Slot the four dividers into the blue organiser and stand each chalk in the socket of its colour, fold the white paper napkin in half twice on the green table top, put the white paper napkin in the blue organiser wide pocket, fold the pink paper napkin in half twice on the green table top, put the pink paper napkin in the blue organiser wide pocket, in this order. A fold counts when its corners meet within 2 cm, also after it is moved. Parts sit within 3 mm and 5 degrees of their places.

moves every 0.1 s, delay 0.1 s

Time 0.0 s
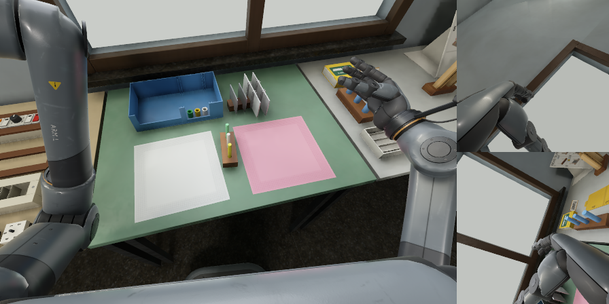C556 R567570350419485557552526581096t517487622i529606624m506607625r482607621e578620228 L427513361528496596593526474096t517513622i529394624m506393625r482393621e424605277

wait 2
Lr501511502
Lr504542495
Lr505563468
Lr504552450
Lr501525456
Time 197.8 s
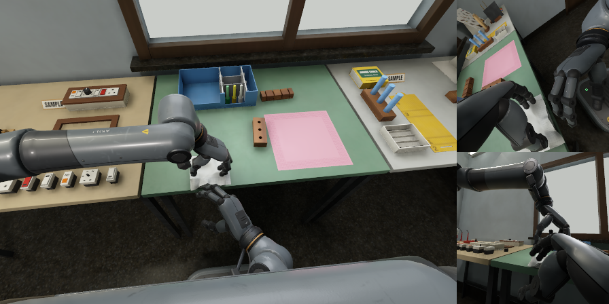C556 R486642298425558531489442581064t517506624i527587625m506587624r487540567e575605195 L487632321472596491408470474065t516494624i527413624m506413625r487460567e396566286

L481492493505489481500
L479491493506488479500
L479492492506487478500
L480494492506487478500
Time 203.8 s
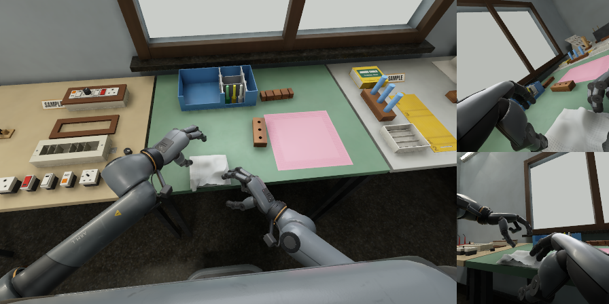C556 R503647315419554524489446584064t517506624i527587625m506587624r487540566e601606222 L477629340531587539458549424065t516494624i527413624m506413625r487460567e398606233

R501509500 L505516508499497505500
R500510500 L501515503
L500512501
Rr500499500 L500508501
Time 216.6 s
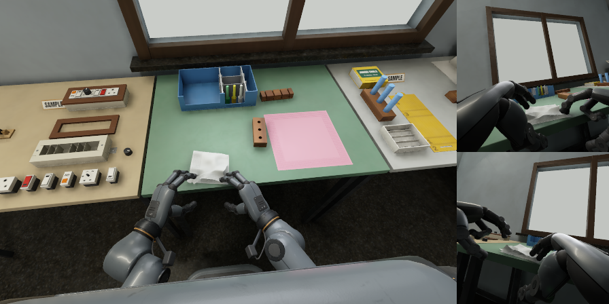C556 R501650314434562542490438578064t517506624i527587625m506588624r487540567e579609204 L475637310555562556509562422064t516493624i527413624m506413625r487460567e428603182

L480493488
L483494490
Rm500493500 L487495492
L492496496
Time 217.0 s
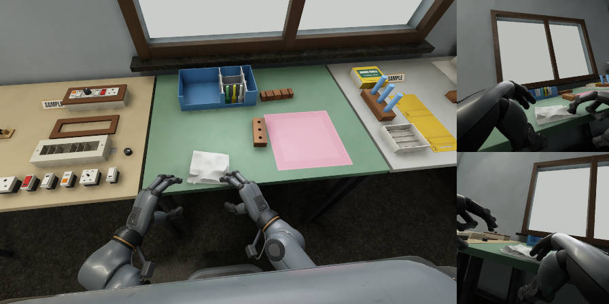C556 R501650314434562542490438577064t517506624i527587625m506588624r487540567e579609204 L466634305556562555509562422064t516493624i527413624m506413625r487460567e421595178

hold
L500500500
hold
R500501499
R501491499
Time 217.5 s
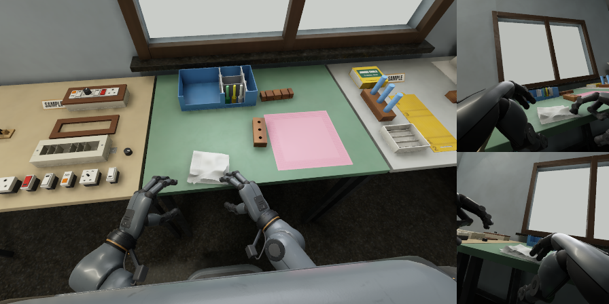C556 R501650314434562542490438577064t517506624i527587625m506587625r487540567e579609204 L464633304556562556509562422064t516493624i527413624m506413625r487460567e419593177

R503478500m500493499
R508466502500499501500m500500499 L500500500
R512462504500497501500m500505500
R504466510501490496500m500506501
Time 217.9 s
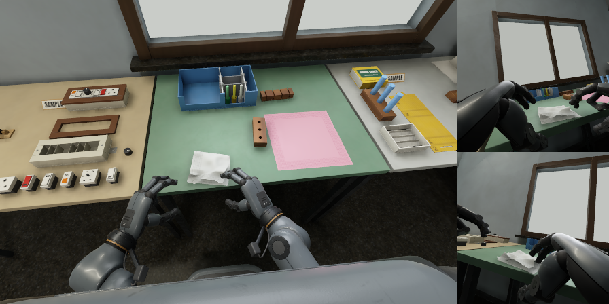C556 R503642314433562541490438578061t517506624i527587625m506581624r487540567e575607199 L465633304556562556509562422064t516493624i527413624m506413625r487460567e419593177

R491473516503484490500
R478482520505480484500
R469491520505478482500 L501501501
R466495519506478481500 L510504505
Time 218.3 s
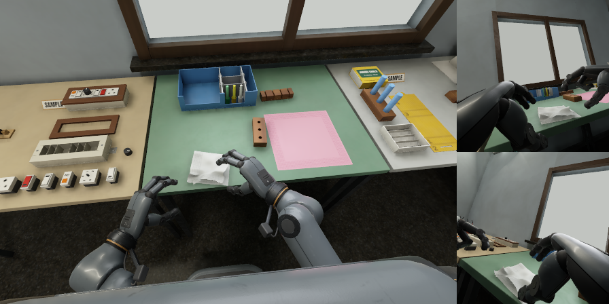C556 R499631320435570529466438571064t517506624i527587625m506587625r487540567e575613208 L464633304555562556509562422064t516493624i527413624m506413625r487460567e419593177

R466495519506480481500e497519565 L521507510
R466495519506483482500e490514563 L527509512
R467497517506486483500e487509558 L526510512
R473506513505491486500 L522515510
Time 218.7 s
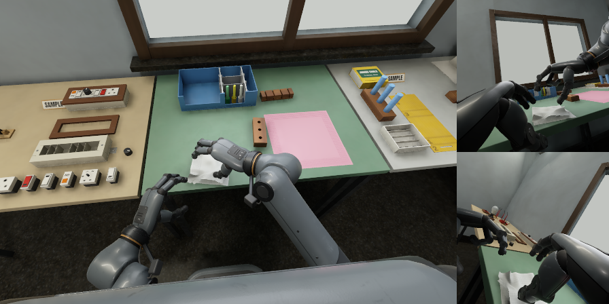C556 R485629328450584518431448550064t517506624i527587625m506587625r487540567e573622236 L472636307555562556510562422064t516493624i527413624m506413625r487460567e426599180

R480515509504496489500 L517519508
R489518505502500494500 L510519504
R496517501501503499500 L504517501
R500515499 L501513500
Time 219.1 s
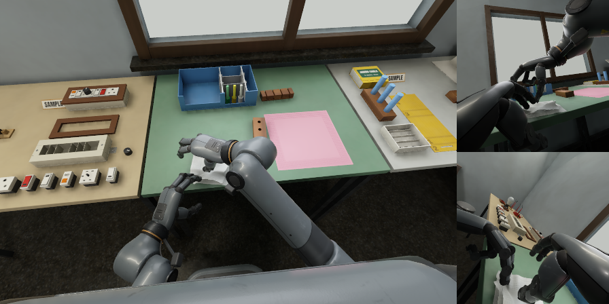C556 R477634333463591520419458542064t517506624i527587625m506587625r487540567e569623248 L479643311555562556509562422064t516493624i527413624m506413625r487460567e432605184

R500512499 L500509500
R500509500 L500507500
R500506500 L500506500
R500503500
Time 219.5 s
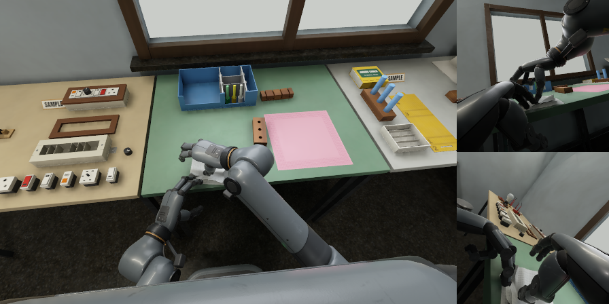C556 R477639332463590521421457543064t517506624i527587625m506587625r487540567e568623246 L479647311555562556509562422064t516493624i527413624m506413625r487460567e432607185

L499502500
hold
Lm500502500
Lm500503500
hold
R500503501t501499500
R501503502
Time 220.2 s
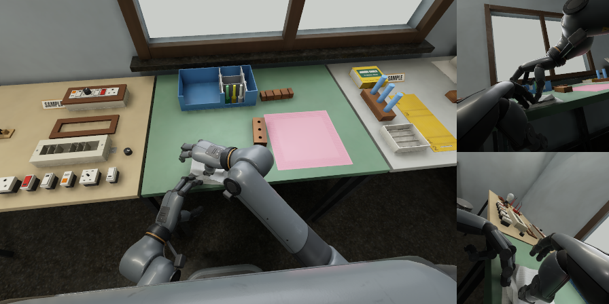C556 R477640333463590521421457543063t517507624i527587625m506587625r487540567e568623246 L479648311555561556509562422065t516493624i527413624m506411625r487460567e432607186

R502503503t500498500 Lm500504500
R503503504t500498499 L497501500
R503503505 L495501500
R504503505t498497499 L494502500m500504499
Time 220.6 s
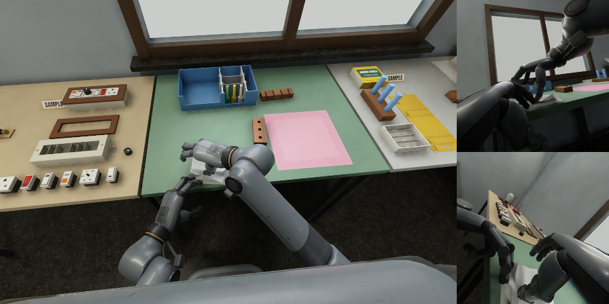C556 R478640334463590521421457543062t519508623i527587625m506587625r487540567e569623246 L479648311556561556509562422065t516493624i527413624m506412625r487460567e431607186

R503502504 L494502500m500504499
R503502503t497496500 L493501500m500505499
Rt497496500 L494501500
Rt497495501 L496501500
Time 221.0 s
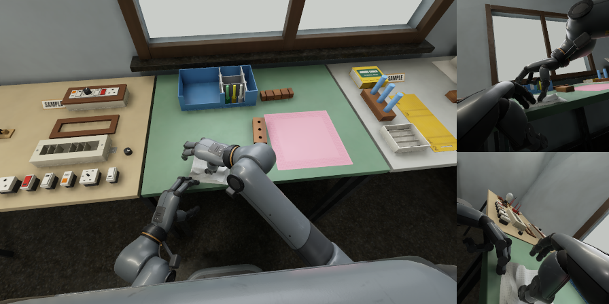C556 R479640335462590521421457543062t518508623i527587625m506587625r487540567e570623247 L476648311556561556509562422064t516493624i527413624m506413624r487460567e429606186

L498502500
Lm500504500
Rt498495500
Rt498494499
L499500500
Rt498494499 L499497500
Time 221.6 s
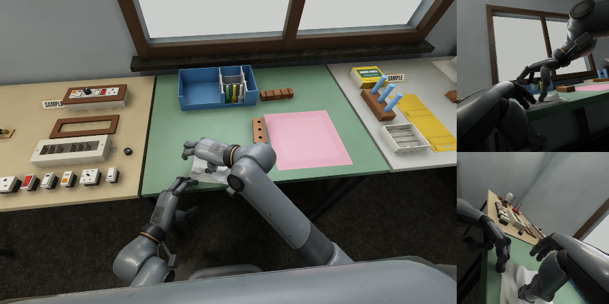C556 R479639335462590521421457543062t517508624i527587625m506587625r487540567e570623247 L476648311556561556509563423064t516493624i527413624m506413624r487460567e429606186

R501501501t498494499 L499492500
R501498501 L499488500500500500500m500500501
R501494501 L495482497m500497501
R501490501 L489478493m500497500
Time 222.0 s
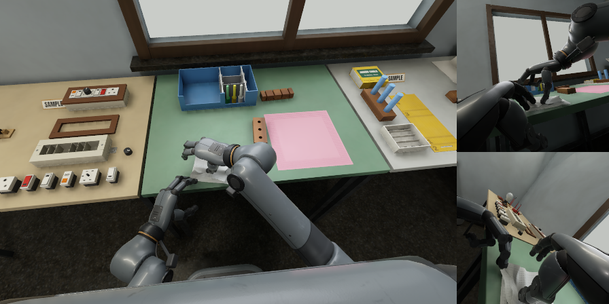C556 R479639335463590521421457543066t515505623i527587625m506587625r487540567e570623247 L476644311556562556509562422062t516493624i527413624m506416624r487460567e429605185

R500487500t501502501 L483478489
R500487499t502504501 L479482487m500499500
R499492500 L480486488m500499500
L484489491
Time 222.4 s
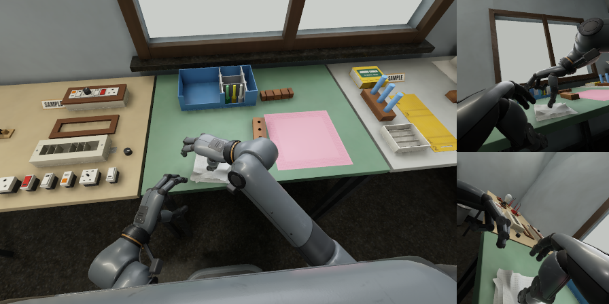C556 R479634335463590521421457543067t516504624i527587625m506587625r487540567e570623248 L469636306555562556509562422064t516493624i527413624m506414624r487460567e423598179

R500500500 L491494495
Rt500501500 L497498498
hold
hold
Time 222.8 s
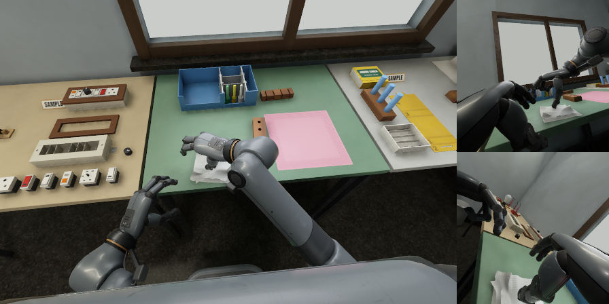C556 R479634335463590521421457543064t517506624i527587625m506587625r487540567e570623249 L465633304556562556509562422064t516493624i527413624m506413625r487460567e419593177

hold
hold
R492499498
R483499497e491501504
R479499496e494500509
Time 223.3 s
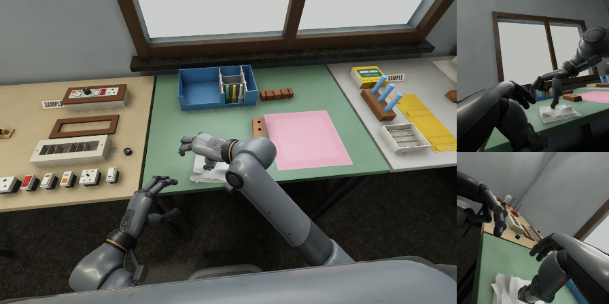C556 R476633334462590521421457543064t517506624i527587625m506587625r487540567e569623249 L465633304556562556509562422064t516493624i527413624m506413625r487460567e419593177

R480501496e499499511
R486505497e500499507
R493510499
R498511500500500500500
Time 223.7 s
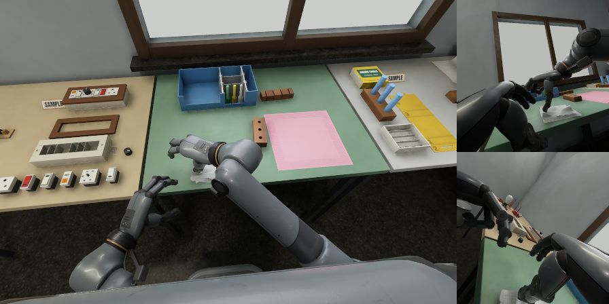C556 R470635333463590521421457543064t517506624i527587625m506587625r487540567e567623252 L465633304556562556509562422064t516493624i527413624m506413625r487460567e419593177

R500510499
R500509500
R500508500
R500507500
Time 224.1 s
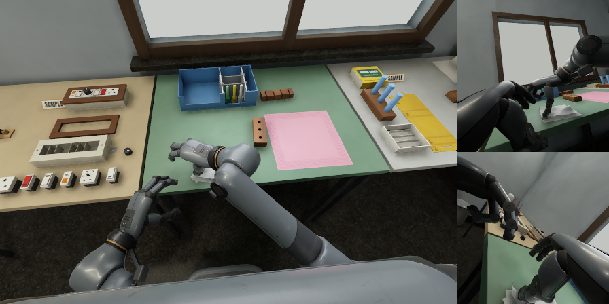C556 R469639333463590521421457543064t517506624i527587625m506587625r487540567e567623252 L465633304556562556509562422064t516493624i527413624m506413625r487460567e419593177

R500506500
R500506500
hold
Rt501498500
hold
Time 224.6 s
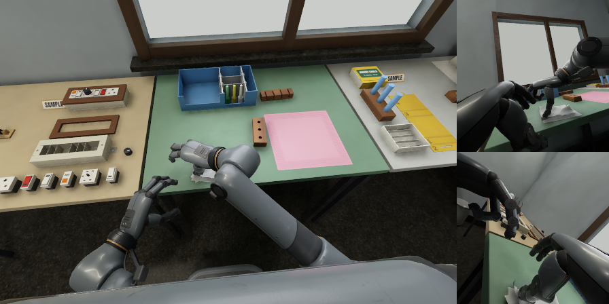C556 R469640333463591521420458543062t516508624i527587625m506587625r487540567e567623252 L465633304556562556509562422064t516493624i527413624m506413625r487460567e419593177

hold
R499502501t501497500
R499497501
R499493501t501497500
R499489501
R498488500t499500500
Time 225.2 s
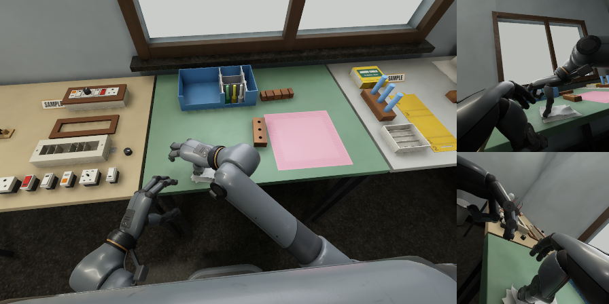C556 R469639333463591520420458543065t517506624i527587625m506587625r487540567e567623252 L465633304556562556509562422064t516493624i527413624m506413625r487460567e419593177

R498489500
R499494500t500501500
Rt500501500
hold
